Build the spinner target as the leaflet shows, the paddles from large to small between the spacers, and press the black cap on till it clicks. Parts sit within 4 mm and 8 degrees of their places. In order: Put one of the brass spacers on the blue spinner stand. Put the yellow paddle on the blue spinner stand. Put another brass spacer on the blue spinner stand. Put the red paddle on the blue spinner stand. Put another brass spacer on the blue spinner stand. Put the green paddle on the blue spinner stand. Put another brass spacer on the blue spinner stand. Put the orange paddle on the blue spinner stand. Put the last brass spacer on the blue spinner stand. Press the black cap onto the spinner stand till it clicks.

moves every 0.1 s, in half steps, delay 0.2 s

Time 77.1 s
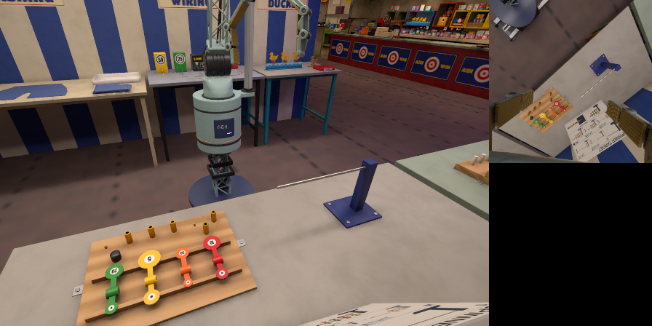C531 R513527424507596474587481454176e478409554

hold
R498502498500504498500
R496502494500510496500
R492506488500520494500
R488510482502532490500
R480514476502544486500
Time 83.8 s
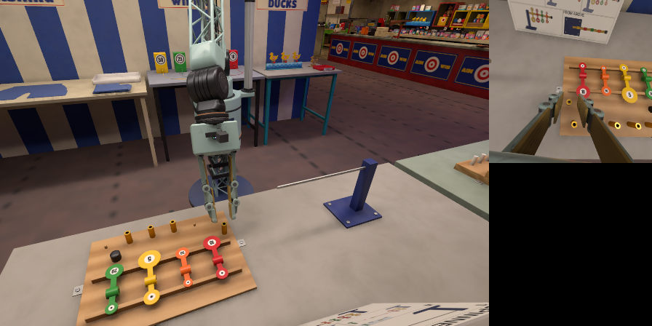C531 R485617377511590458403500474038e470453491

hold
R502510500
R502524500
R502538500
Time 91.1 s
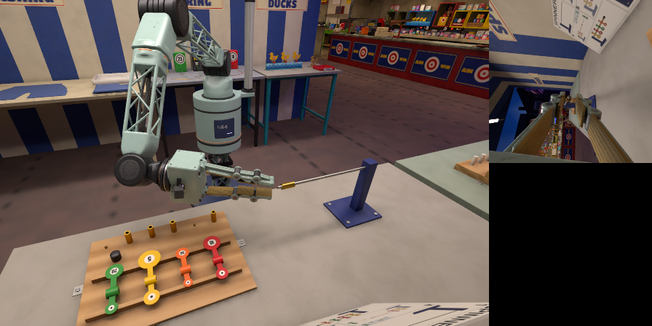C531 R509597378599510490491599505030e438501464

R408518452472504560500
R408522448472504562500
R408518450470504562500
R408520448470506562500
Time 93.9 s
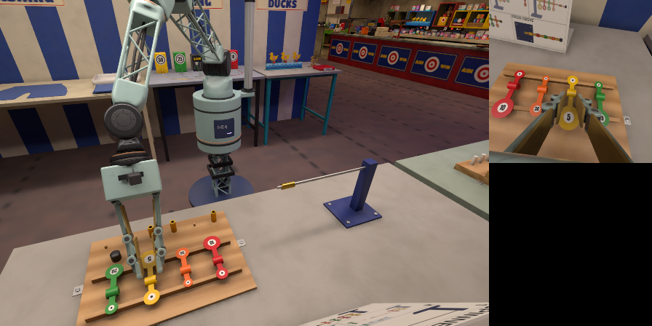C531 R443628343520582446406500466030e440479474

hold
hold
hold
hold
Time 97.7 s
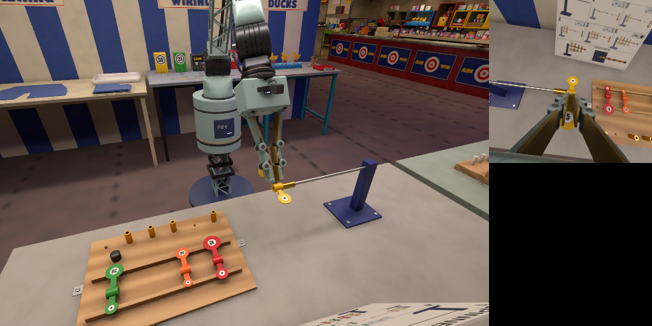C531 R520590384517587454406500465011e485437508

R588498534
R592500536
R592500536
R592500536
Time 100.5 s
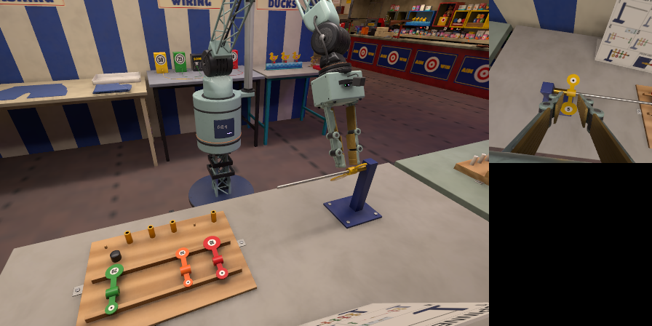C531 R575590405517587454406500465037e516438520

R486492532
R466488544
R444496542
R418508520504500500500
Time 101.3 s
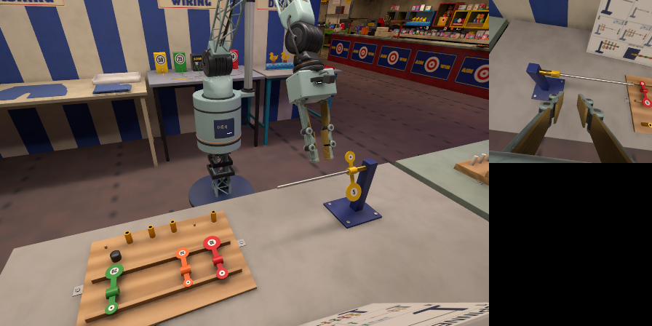C531 R555591412517588455406500465037e507431524

R386530467504502504500
R386528467504500504500
R386528467
R384528467502500502500
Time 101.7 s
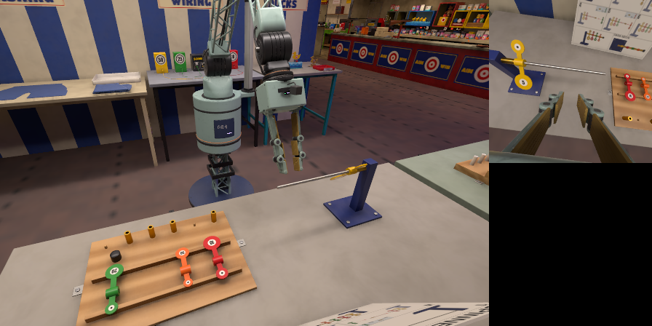C531 R531597405516589457406500465037e495433516

R386528469502502502500
R386530469502502502500
R386530469502500504500
R386528467502500504500
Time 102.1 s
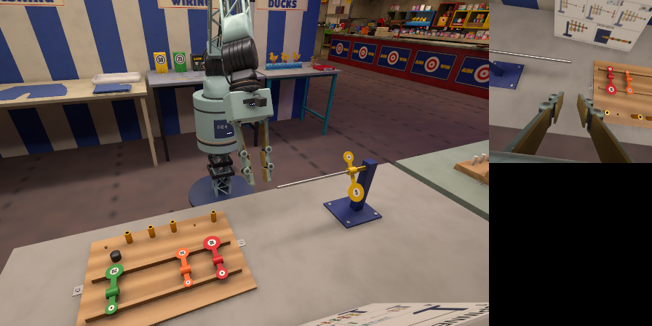C531 R507603398516590459406501465037e482437509

R390530469
R408536476502502502500
R430538482
R462538490
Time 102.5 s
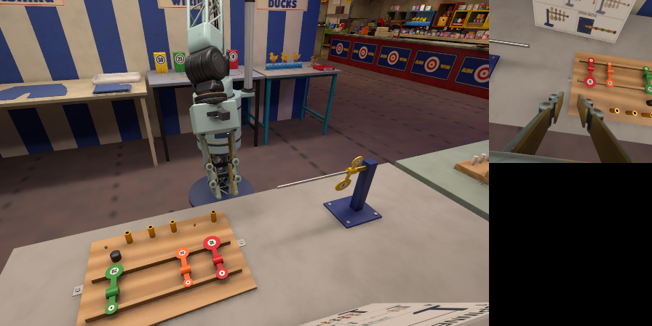C531 R483609391515591461406501465037e468442501

R486530496
R500518502
hold
R500500500
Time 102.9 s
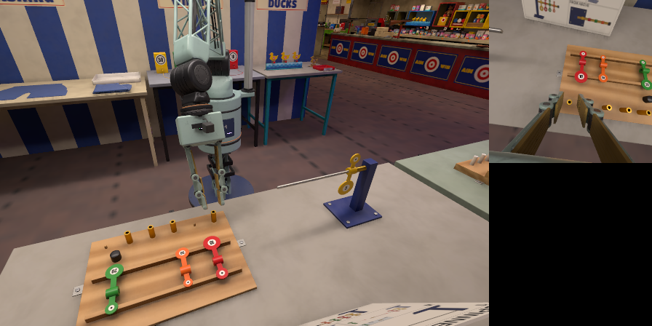C531 R476616389515591462406501465037e463447496

hold
hold
hold
hold
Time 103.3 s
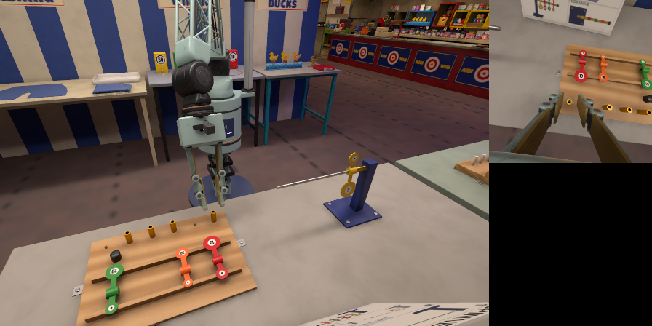C531 R476617389514591461406500465037e463447495

hold
hold
hold
hold
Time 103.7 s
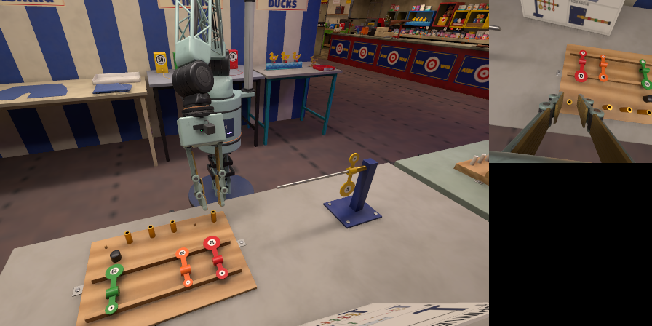C531 R476617389514591461406500465037e463447495

hold
hold
hold
hold
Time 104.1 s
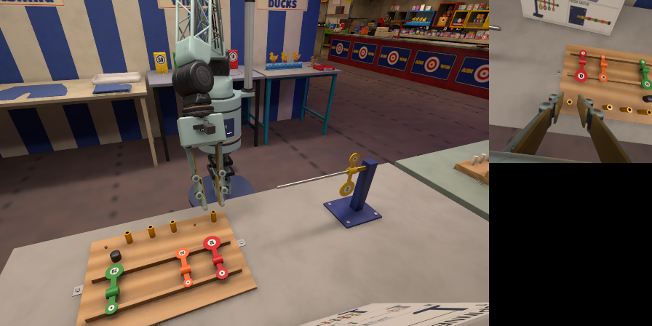C531 R476617389514591461406500465037e463447495

hold
hold
hold
R500512500
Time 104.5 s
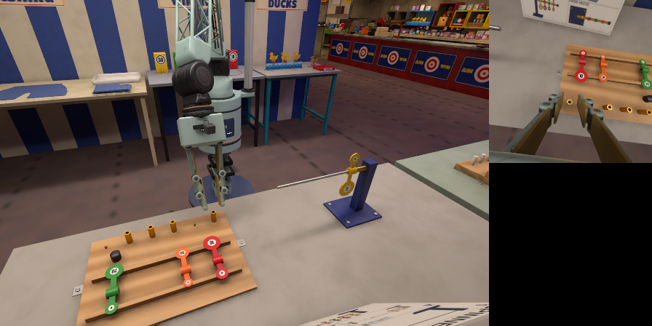C531 R476617389514591461406500465037e463447495

R500526500
R500542498
R500544500
R500536500
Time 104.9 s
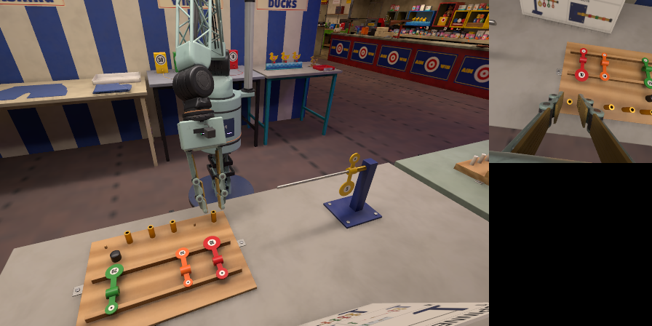C531 R476621389514591461406500465037e463449494

R500522500
R500508500
hold
hold
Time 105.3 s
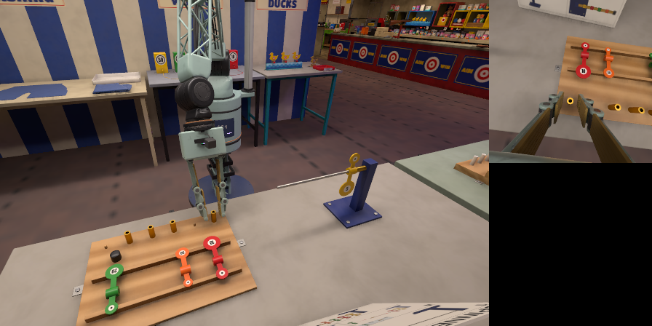C531 R476627389514591461406500465037e463454490

R500500500500500500462
hold
hold
hold
hold
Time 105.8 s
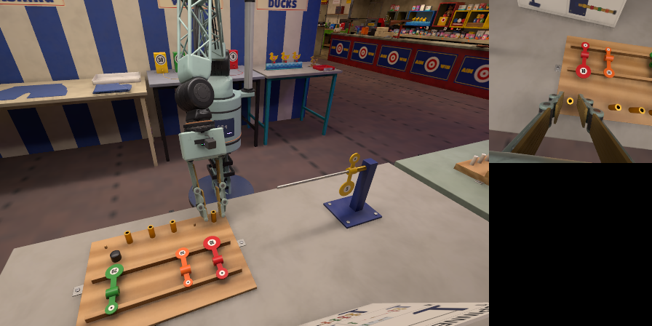C531 R476627389514591461406500465032e463454490

hold
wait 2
R500490500
R500476500
R502456500502500496500
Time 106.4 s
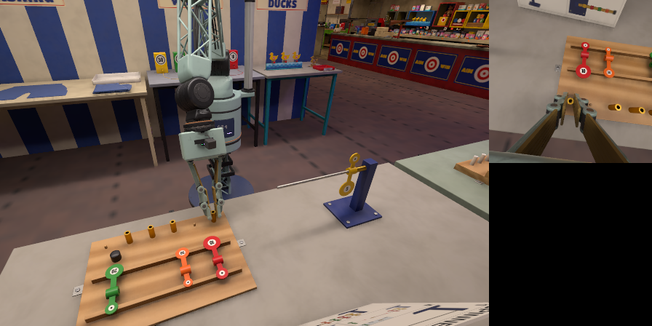C531 R476627389514591461406500465015e463454490

R506446496506500490500
R514450490512500474500
R522460480518502456500
R528468472522502442500
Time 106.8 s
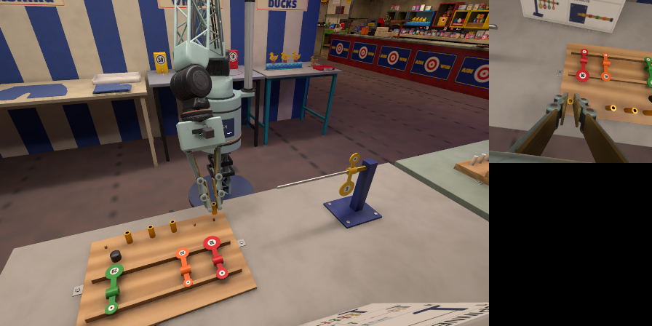C531 R477618389518591463406505466015e462449493

R532468468524500434500
R534470468522500432500
R532470468522502430500
R532470470522504428500
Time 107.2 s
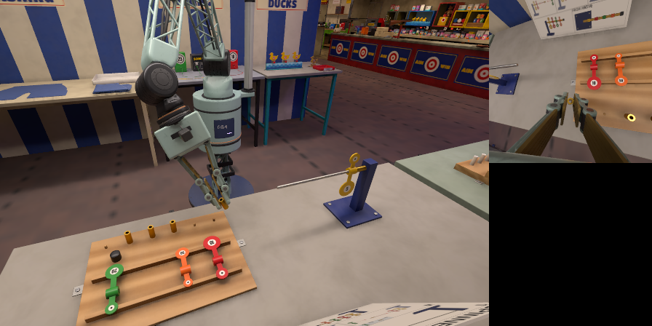C531 R484611383550584478414544473015e451456488

R532472470522504428500
R532472470522502428500
R530472470522504428500
R530472470522504428500
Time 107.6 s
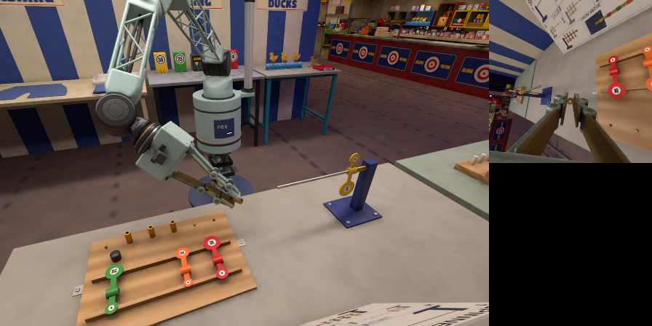C531 R491604377581557490442580487015e439476476

R532472474522506432500
R536480482518506442500
R542486494512504456500
R540492502506504474500
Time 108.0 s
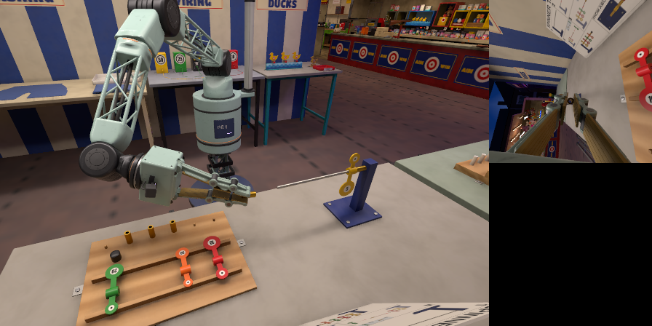C531 R498598372598519495481598504015e432502464

R532498506502502488500
R518500506
R508502502
hold
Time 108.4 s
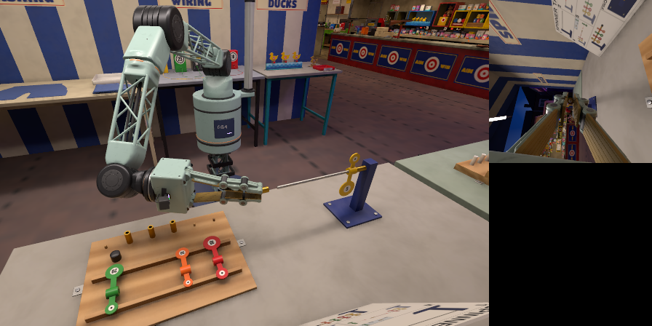C531 R505597372600504493497600508015e435511461

hold
R506500502
R514500504
R522498506
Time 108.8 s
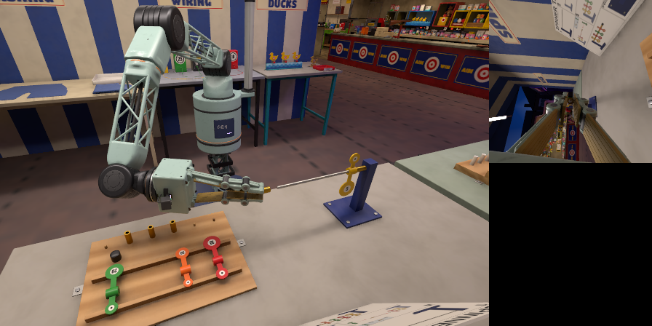C531 R506597372600504494497600508015e436511461

R524498508
R530498512
R536500514
R544500516
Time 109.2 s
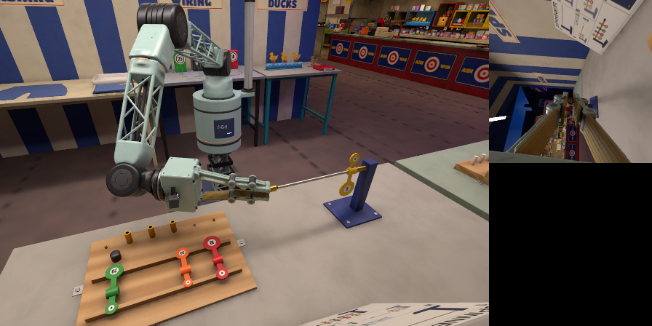C531 R511597374600504493497600508015e438509461

R548500518
R540500516
R526500510
R512500506
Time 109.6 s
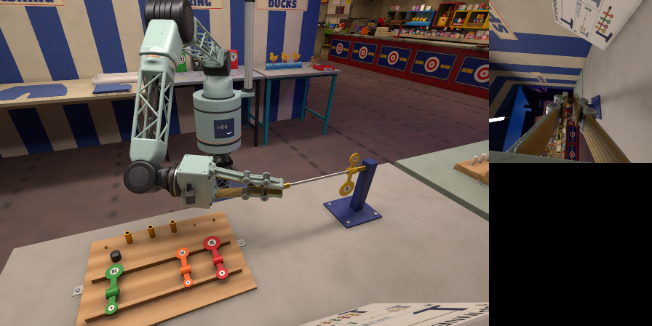C531 R520597377600503493497600508015e444506461

hold
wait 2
R498500500500500500515
hold
hold
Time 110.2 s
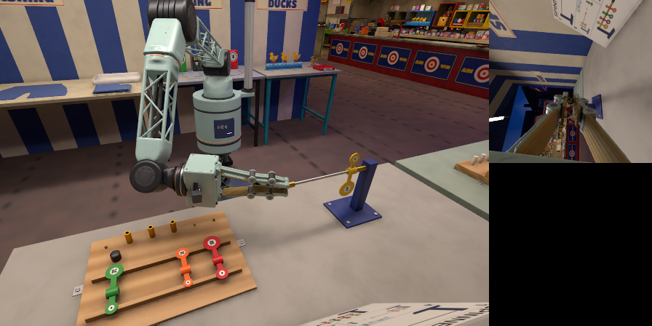C531 R522597378600504493497600508015e446505461

hold
hold
hold
hold
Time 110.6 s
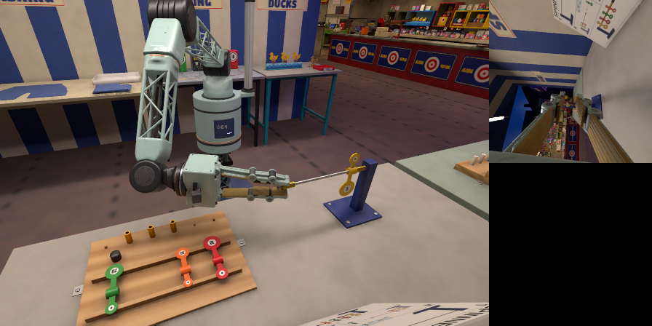C531 R522597378600504493497600508030e446505461

hold
R484500502
R466500502
R444500498496500508500
R434504494490502520500
R436510486482502534500
R448518476476502548500
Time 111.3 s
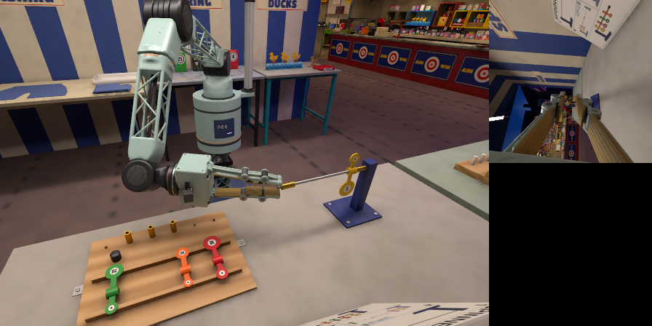C531 R516597378600506493495600507030e442504462

R458520470474502556500
R458518470472504560500
R458522470470506562500
R458520470470506562500
